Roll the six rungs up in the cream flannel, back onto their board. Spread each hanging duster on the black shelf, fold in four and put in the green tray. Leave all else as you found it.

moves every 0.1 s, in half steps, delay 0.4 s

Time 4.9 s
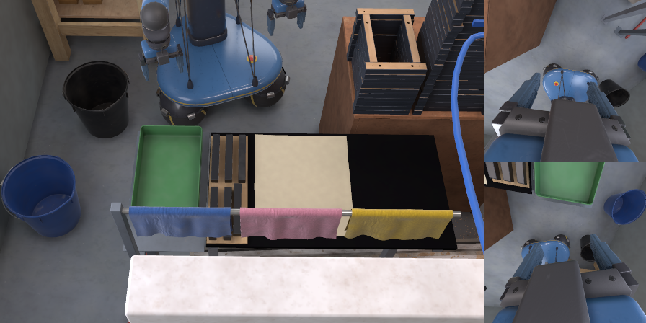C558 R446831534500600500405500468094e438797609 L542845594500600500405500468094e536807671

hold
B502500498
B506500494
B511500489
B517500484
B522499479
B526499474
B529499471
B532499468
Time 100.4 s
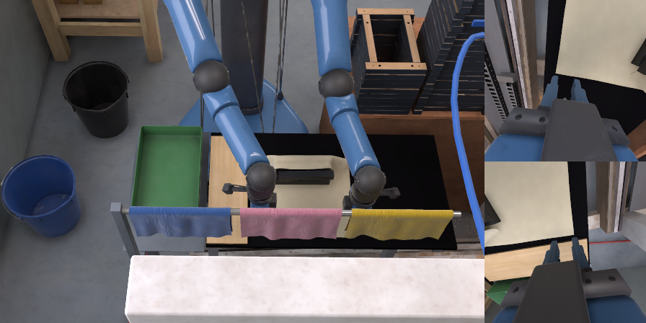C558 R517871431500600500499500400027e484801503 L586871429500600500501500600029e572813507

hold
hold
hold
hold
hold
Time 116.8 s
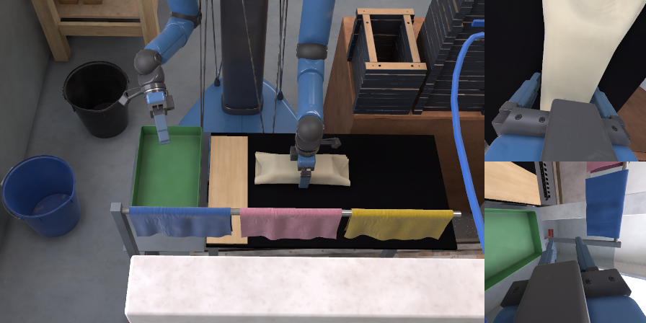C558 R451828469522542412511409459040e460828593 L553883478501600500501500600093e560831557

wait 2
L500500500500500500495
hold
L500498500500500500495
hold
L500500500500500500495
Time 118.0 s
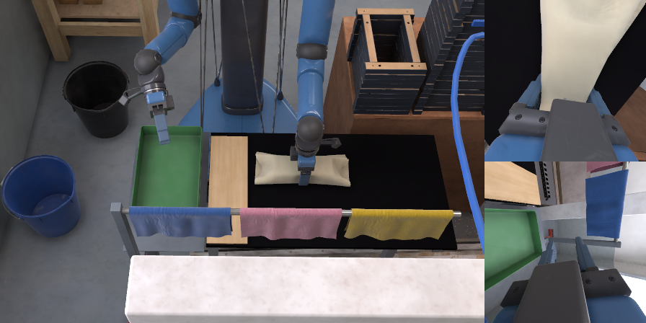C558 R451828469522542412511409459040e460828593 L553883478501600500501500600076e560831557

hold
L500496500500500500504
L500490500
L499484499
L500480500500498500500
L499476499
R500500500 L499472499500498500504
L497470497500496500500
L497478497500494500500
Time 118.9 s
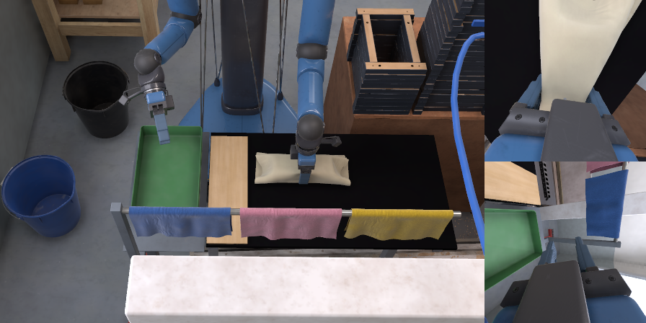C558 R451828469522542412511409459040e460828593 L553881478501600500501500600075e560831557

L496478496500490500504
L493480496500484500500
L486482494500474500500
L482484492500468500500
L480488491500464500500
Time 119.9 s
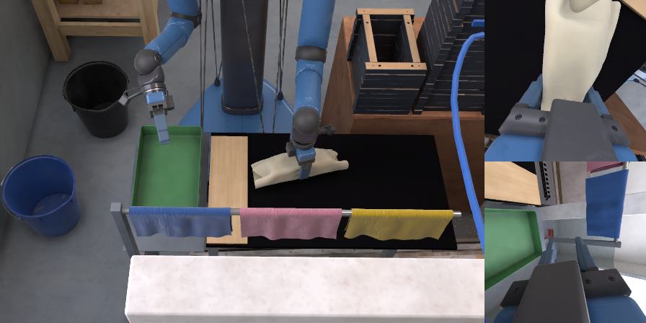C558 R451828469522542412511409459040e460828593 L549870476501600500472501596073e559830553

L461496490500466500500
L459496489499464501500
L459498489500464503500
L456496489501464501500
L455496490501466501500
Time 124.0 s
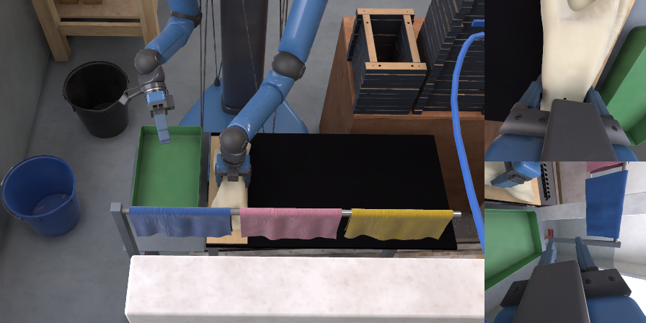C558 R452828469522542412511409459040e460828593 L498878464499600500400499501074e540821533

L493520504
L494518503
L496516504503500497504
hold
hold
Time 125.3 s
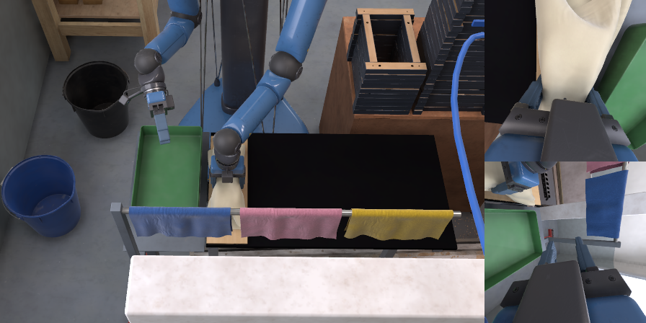C558 R451828469522542412511409459040e460828593 L495880464500600500400500501073e537820532

hold
hold
hold
hold
hold
L500508503500500500520
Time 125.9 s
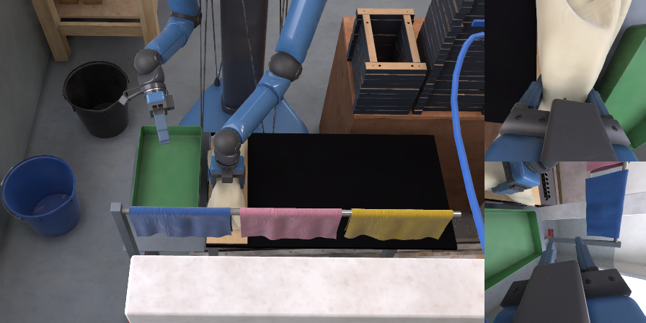C558 R451828469522542412511409459040e460828593 L495880464500600500400500501073e537820532

hold
hold
hold
hold
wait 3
L500496500
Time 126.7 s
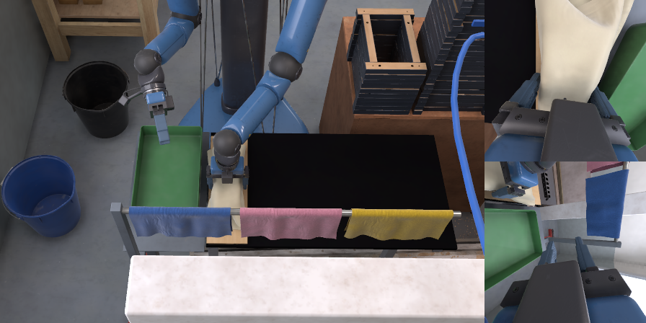C558 R451828469522543412511409459040e460828593 L495881464501600500400501501093e537820532

L500490500
L500484500
L500476500
L500470500
L500468500
L500468500
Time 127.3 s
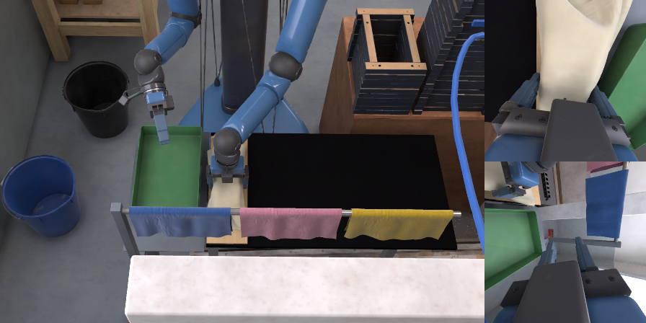C558 R451828469522542412511409459040e460828593 L495880464500600500400500501093e537820532

L500468500
L500470503
L501474501500502500500
L511478503497504500500
L521480505492508500500
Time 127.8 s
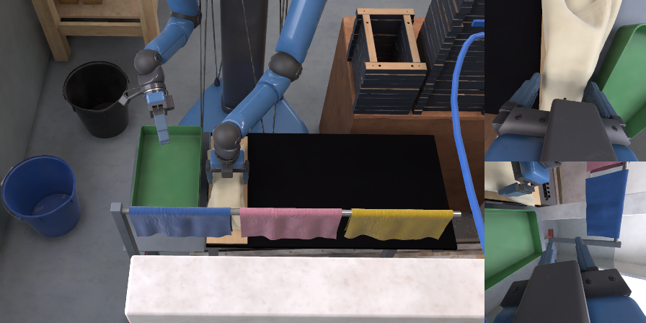C558 R451828469522542412511409459040e460828593 L495872464500600500400500501093e537820532

L532482508487512498500
L538482511484516498500
L534486509487514498500
L527490505490510498500
L516496502
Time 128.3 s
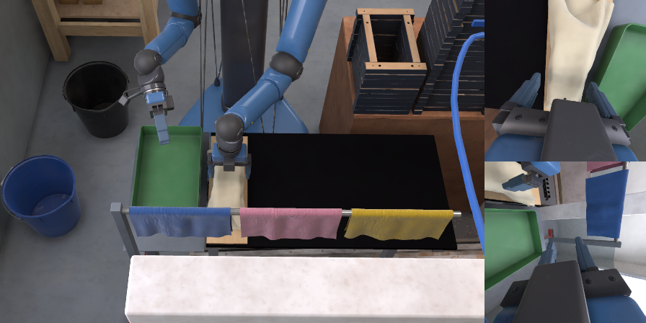C558 R451828469522542412511409459040e460828593 L496865465500600498400500503093e539821533

hold
L499500499500500500500
hold
hold
hold
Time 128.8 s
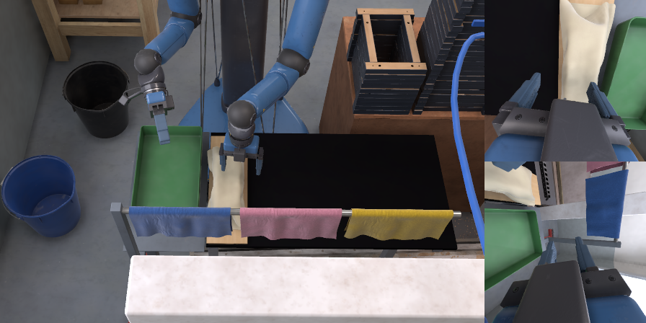C558 R451828469522542412511409459040e460828593 L505861467501599486401503515093e544826541

R499500499500502500500 L503496500497502500497
R497500497499504499503 L504494499494506500494
R494498497499508499500 L506490497493510498500
R493498496497512500504 L509486497489514497490
R490498493497514500500 L510482496483518497500
R489498491497516500505 L511478495482520495497
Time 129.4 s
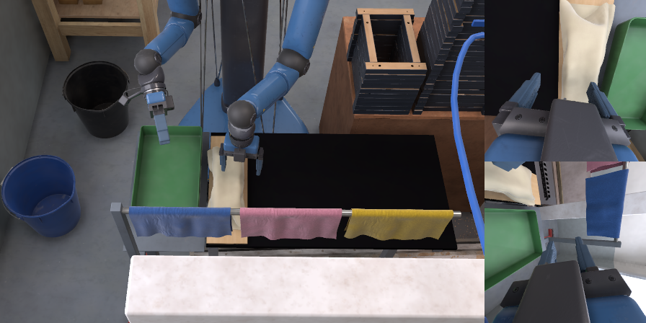C558 R451828469522543412511409459040e460828593 L505861467501599485401503515093e544826541

R488496490494518500500 L513474493480524494500
R489496488494518500500 L514472492478526494496
R488496487494516500500 L513472493476526492500
R488496487494516500503 L512470492475526491497
R488496487494516500500 L512470492475526491500
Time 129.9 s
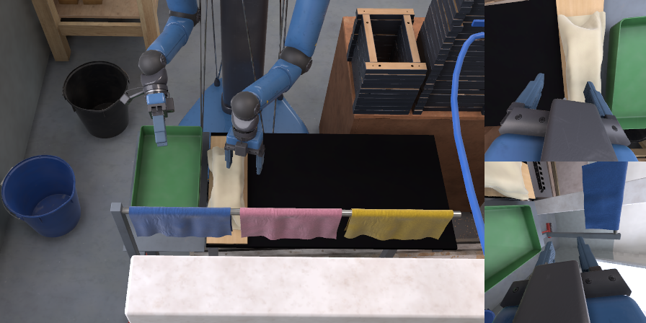C558 R449828467512540409505408460046e459828594 L507857466500596473405508529080e547827545

R490494487494514500500 L509472492473526489497
R493496487494510500500 L506472492473524489500
R493496487493506501500 L503472492475520491500
R495494486493502501500 L500474492476520489500
R496496484492500500500 L499474490475520488495
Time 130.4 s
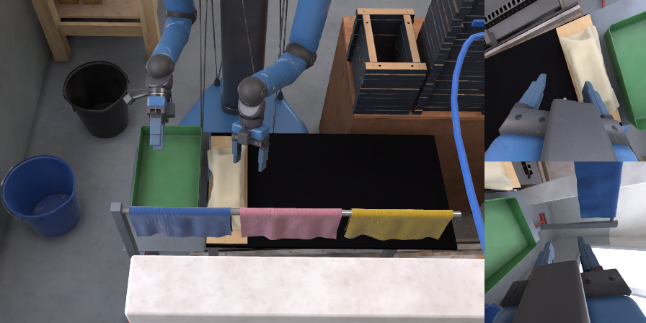C558 R446827463497535406499406465049e456828594 L511849464498588453416524548073e551830553

R496496482490500501500 L496474484475518488500
R498492480490500501500 L495474480475518488500
R498492477487500501500 L495474477473518487500
R496492476487500501500 L492472474471518486496
R496492473484500501500 L491472473471516486500
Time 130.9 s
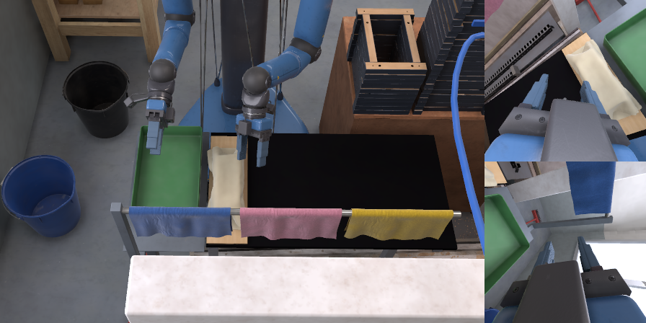C558 R444826459492529405498404471049e455829592 L511842461494574433430545556065e555831560

R498492472484500501500 L491472470471516486500
R498492472484500501500 L492472469471514486500
R497490470483500502500 L491474470471512486496
R497490470483500502500 L490476469471512486500
R498490469483500500500 L490476469471512486500
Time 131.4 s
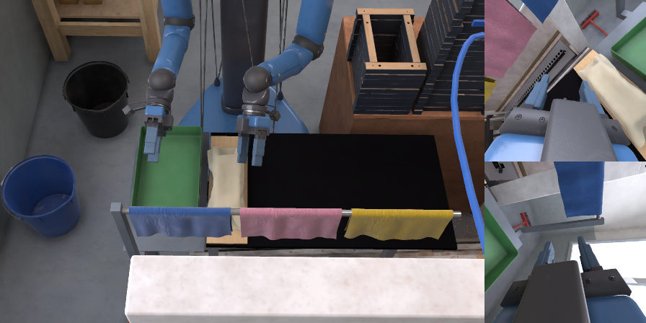C558 R443824453492517402499401483049e455830588 L510834454490556418447567552061e557831564

R498490469483500500500 L491478470471508486500
R498492469483500502500 L491482473472506485497
R498492472483500502500 L491482476472506485500
R498490472484500501500 L491482476471506486500
R498492474484502501500 L491484473468504486500
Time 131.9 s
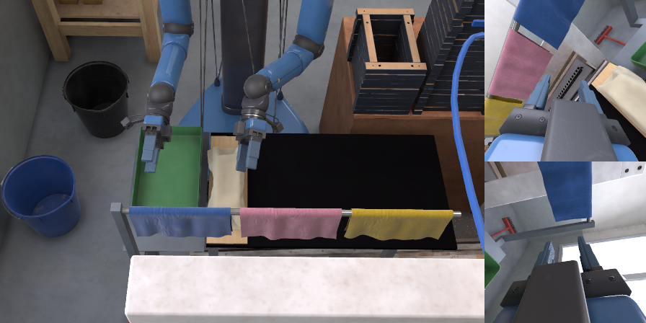C558 R442821444492501400500400499049e454831582 L507827446485533407463586536057e558831564

R498492474484500501500 L489484471468502486500
R499492476487500501500 L487484471468500486500
R499492479487500501500 L488486473469500488497
R500494483490498501500 L488488476472500488500
R500494486490500501500 L489486477472500488500
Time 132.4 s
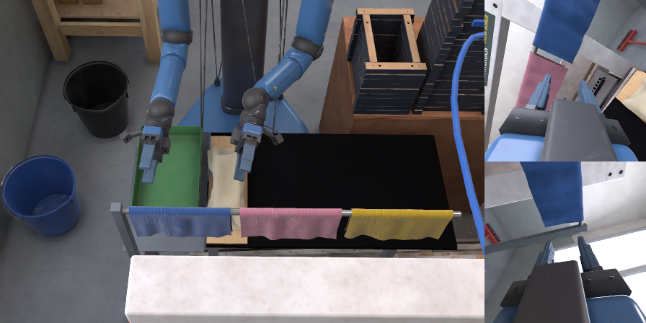C558 R442819436492485401501401515049e453832573 L504822438483508402477597512054e557831562

R499494487490500501500 L489488480473498489500
R499496487493500501500 L491490481478498491500
R499498490496500501500 L492490486483498494500
R500498494497500500500 L496492490487498495500
hold
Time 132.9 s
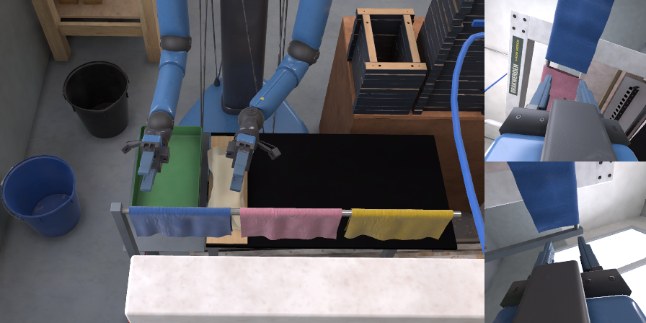C558 R442817430492474404502404526049e453832567 L501819431482482403489598484051e553830556

L500498500
hold
hold
hold
R500510500e500510500 L500510500e500510500
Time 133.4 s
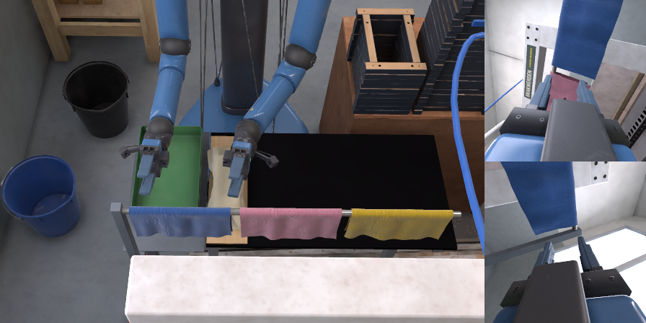C558 R441816428492470405503405530049e453831564 L499817427482470406495595470051e550829551

R500526500e500528500 L500526500e500528500
R500542500e500540500 L500542500e500540500
R500550500e499542499 L500550500e500542500
R500550500e499540499 L500550500e500540500
R500540500e499540499 L500542500e500540500
R500536500e500540500 L500538500e500540500
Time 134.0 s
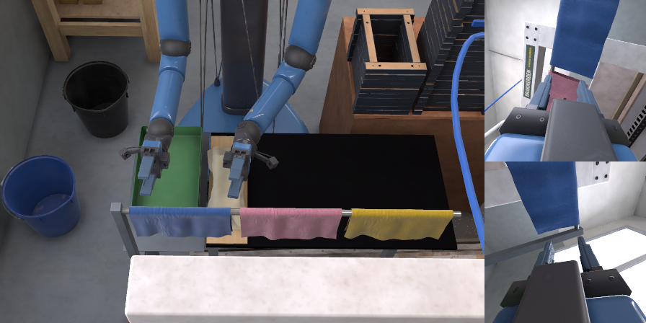C558 R442819428492470405503405530049e453834564 L499820427482470406495595470051e550832551

R500534500e500540500 L500534500e500540500
R500524500e500536500 L500522500e501538501
hold
hold
hold
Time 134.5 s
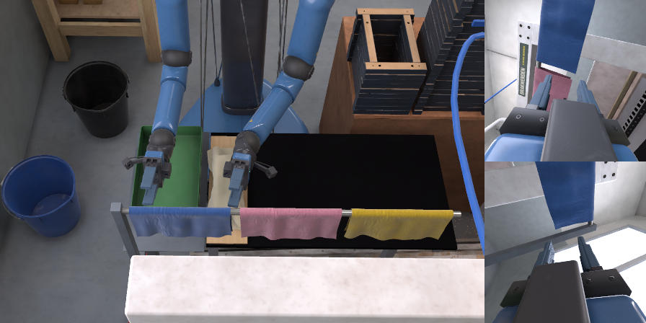C558 R442832428492470405503405530049e453845563 L499833427482470406495595470051e550843551

L501502501
hold
R500500500500500500503 L500500500499500499500
R500498497497500500500 L499498499497500500500
R500496494497500500504 L497498494
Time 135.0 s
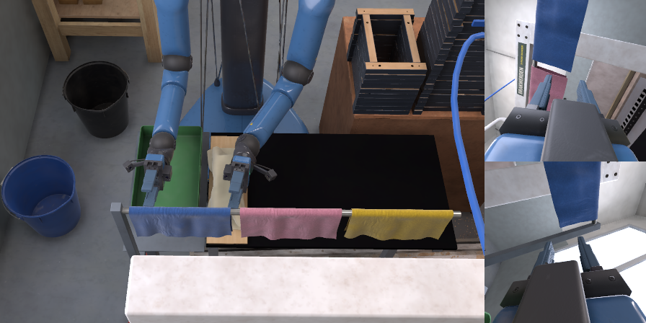C558 R442835428492470405503405530049e453850564 L499835427482470406495595470051e550848551

R502494490496500501500 L496496490496500501500
R503492486494500500500 L498494486493500501503
R503492483492498500500 L498492483493498501500
R503490480490498501503 L495494480493498501505
R502488479492500500500 L495492477491498503500
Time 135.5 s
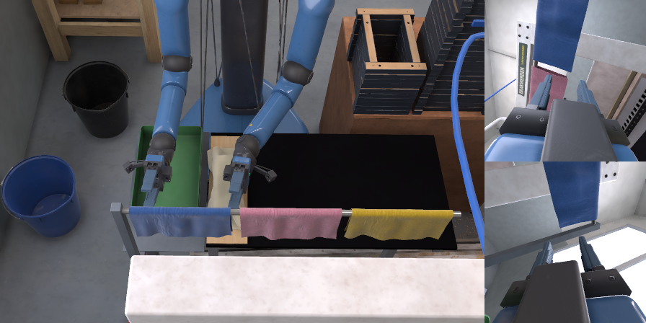C558 R442835427492469405503405531053e453850563 L499835427482468407495595469051e550848550

R502488476492500500500 L495490477490500501506
R504488475490500501500 L495490477490500501500
R505488476490500501504 L495490477489498503500
R503488477490498501500 L495490477489498503500
R502488479490498501500 L495490477490498501503
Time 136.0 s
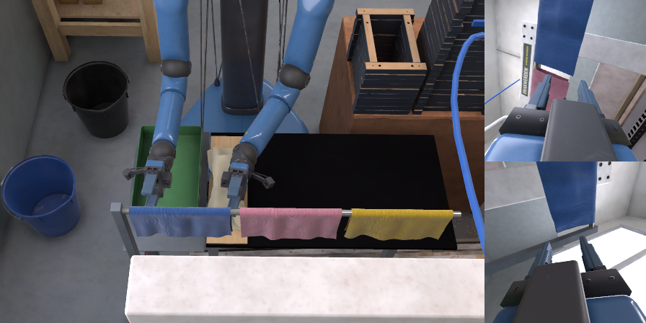C558 R442832423493461408503408538056e452849556 L498834422484462409494592462056e547846544

R502488479490500501500 L495492480493498501500
R503490480492500500503 L495492483493500501500
R502492484493500501500 L496492484493500501500
R502494487494500500500 L497494489493500501503
R500496492 L497496491
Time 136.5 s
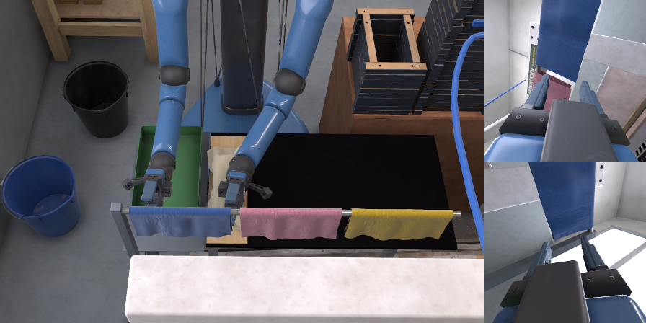C558 R443829416494453412503412547060e452847547 L496831415486452413493588453060e542841534

R502496496497500500500
L500498497
hold
hold
hold
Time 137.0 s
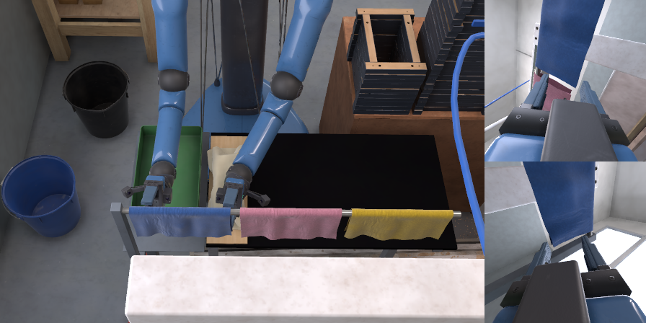C558 R444827412494447415503415553063e452846540 L495829411486447416492585448063e539838528

R499496496 L500496497
R499492487 L499492493
R498488480 L498488486
R498484474 L498488480
R498482472 L498484477
R499482473 L498484480
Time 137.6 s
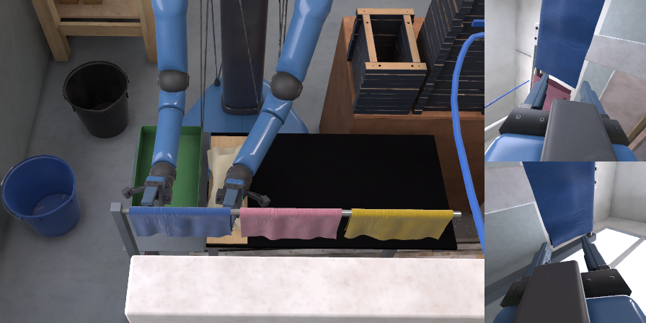C558 R444827411494447416503415553063e452845540 L495829411486447416492585448063e539837527

R499488479 L499488484
R499490487 L497492489
R500494494
L500498500
hold
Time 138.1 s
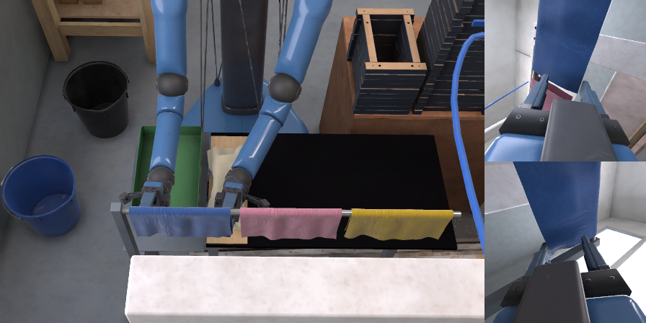C558 R443823404494447416503415553063e451843533 L494825406487447416492585447063e537835523

L500498500
R500500500500500500489 L500500500500500500488
hold
hold
R500498500 L500498500
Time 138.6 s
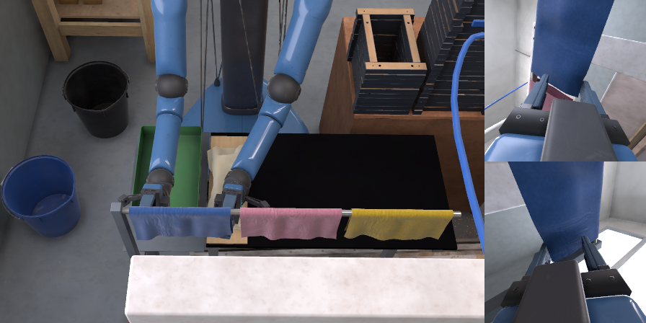C558 R443821402494447416503415553063e451842531 L494824404486447416492585448063e537834522

hold
hold
R500500500500500500490 L500500500500500500490
R500500500500500500490 L499500499500500500489
R499498499500500500490 L499498499500500500490
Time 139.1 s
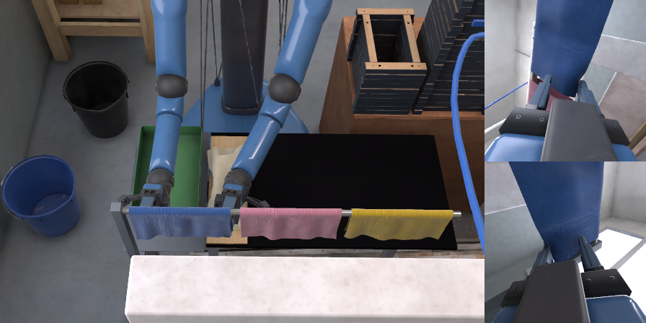C558 R443822402494447416503415553052e451842531 L494825404486447416492585448051e537833522

R500500497500500500490 L499498499500500500490
R500502497500500500490 L500500497500500500490
R499504496500500500490 L500504494500500500490
R500504494500500500490 L499508493500500500490
R500506494 L499508493500500500490
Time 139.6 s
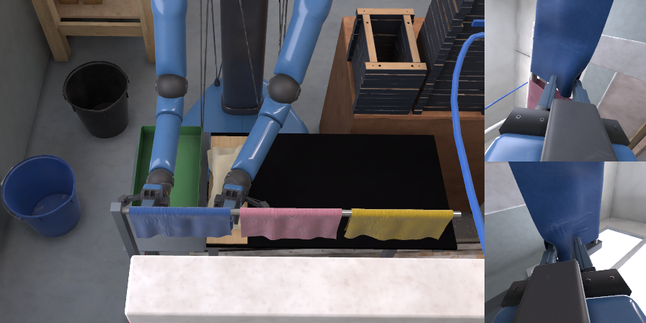C558 R443821402494447416503415553032e451842531 L494824404487447416492585448031e537833521

R500508494 L500506494500500500495
R499504496500500500490
R499500499500500500490 L500500500500500500504
R500498500500500500490
L500500500500500500495
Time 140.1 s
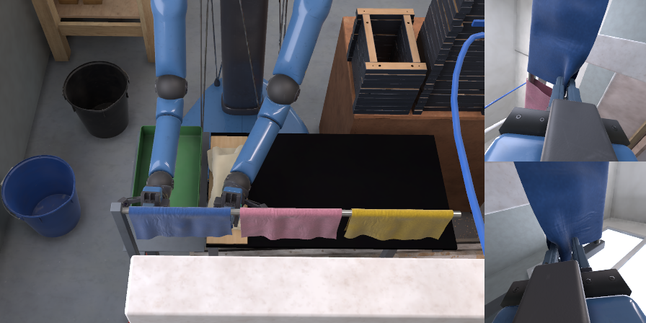C558 R443823401494447416503415553022e451841529 L494826402487447416492585448010e536831519

R501500501500500500494
R500500500500500500494
L500500500
hold
hold
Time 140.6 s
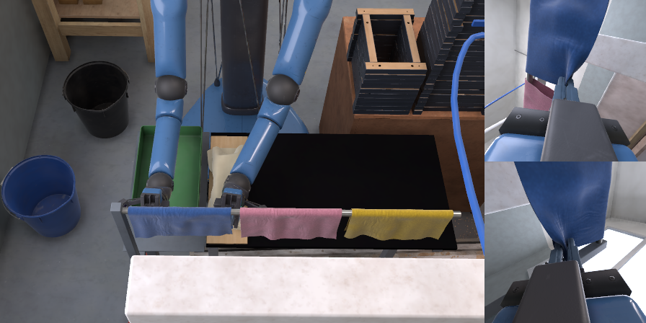C558 R443823400494447416503415553012e451840528 L494826402486447416492585448005e536831518

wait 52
R501498504 L500498503
R501496507503500500500 L501494507
R501494513 L501490510503498500500
R501490516506498500500 L500486514504498499500
R501490521506498500500 L501484518506500500500
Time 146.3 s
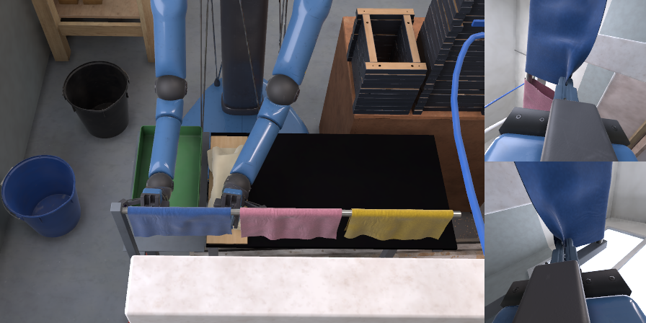C558 R443823400494447416503415553006e451840528 L494826402486447416492585448002e536831518

R501486524506500500500 L502482520507500499500
R502486526508500500500 L501480521507500499500
R502486526510500499500 L502480523507500499500
R501484527510500499500 L504480524510500499500
R502480528510500499500 L502478526511500497500
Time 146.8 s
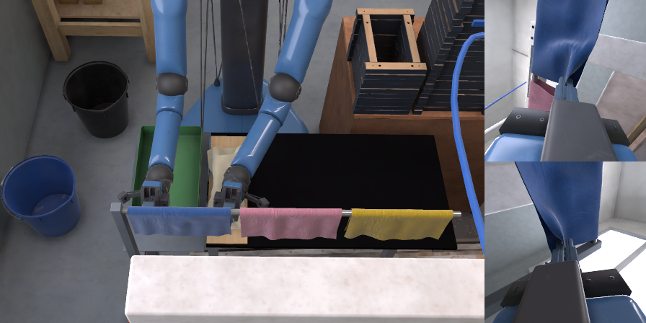C558 R443822404495450413503413549006e451843534 L494823405487450414492587451002e538835524

R502476531513500499500 L501476530514500498500
R502474531517500500500 L502474534517500498500
R502474531518500499500 L502476534517500498500
R502476531517500498500 L502478531517500498500
R502480531516500499500 L502480531517500498500
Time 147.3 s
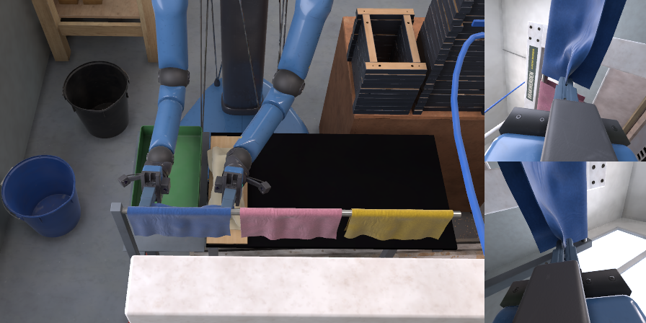C558 R444817412494459409502409541006e452847544 L495818412486459410494591460002e541841533

R502480531518500499500 L502480531518500496500
R502480534518500499500 L502482534520500495500
R502478537518500499500 L500482535521500496500
R502482537521500499500 L502484537521500496500
R502484537521500499500 L502486537521500496500
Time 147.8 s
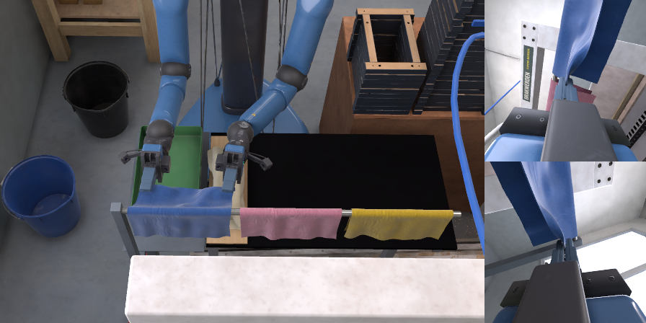C558 R444811420494475403501403525006e452849553 L495811421485475404496597475002e545845542

R502486537521500499500 L500488538521500496500
R502486537521500499500 L502488537521500496500
R503488535523500498500 L502488537521500496500
R502490534523500498500 L500490535521500496500
R502492534524500499500 L502492534524498496500
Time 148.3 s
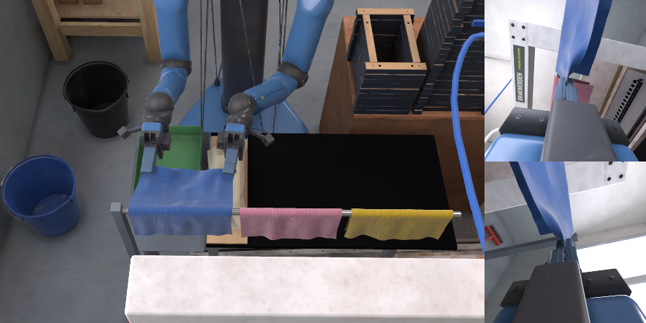C558 R445806431494495400500400505006e452850558 L496807431485494401499600494002e546846547

R502494534527500499500 L503494533527498496500
R502496534528500498500 L502496534528500495500
R502498534530500497500 L502498534531500495500
R502498531528500498500 L502498531527500496500
R502500523521500499500 L502498523521500496500
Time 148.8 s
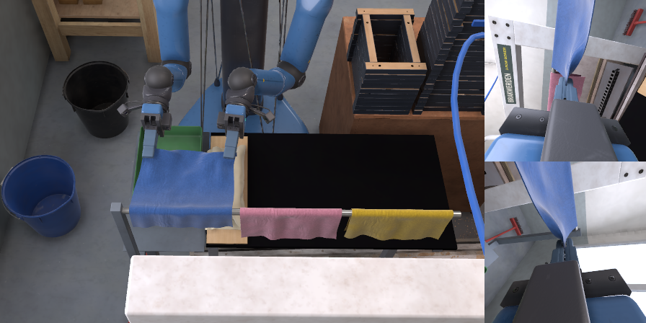C558 R445803441494517402499401483006e452849556 L496804441485516402503599516002e544846547

R501500513514500500500 L501500513514500498500
R500500506
hold
hold
L501498501
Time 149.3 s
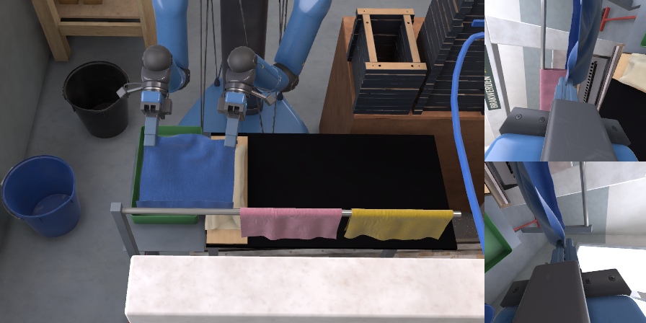C558 R446802449494539408497408461006e452847546 L497803449486539409506592538002e538843541

hold
L500500500
hold
hold
hold
